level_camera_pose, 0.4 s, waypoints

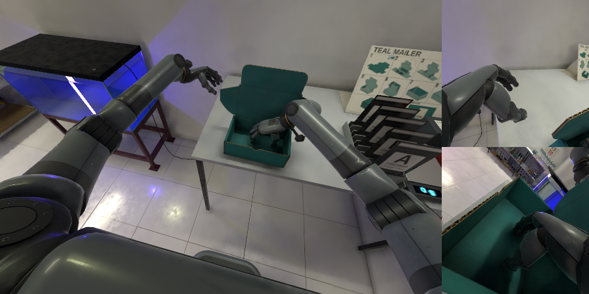R 183 570 465, 1 100 5, -96 0 28, 66, tips 17 6 124, 27 88 124, 6 88 124, -16 88 121. L -20 431 673, 73 67 -13, -26 9 -96, 57, tips 17 -10 123, 27 -83 125, 6 -84 124, -16 -84 121. Base. Camera 1369, 0 79 61, 100 0 0
R546643366501600505404500528066t500500500i500500500m500500500r500500500 L495608418573567487474509404057t500500500i500500500m500500500r500500500 B500500500

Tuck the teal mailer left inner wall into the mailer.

R546646366502600504404501529069t499499500i501507500m500499500 L507609415577560480472504404057t500499500i500501500m500501500
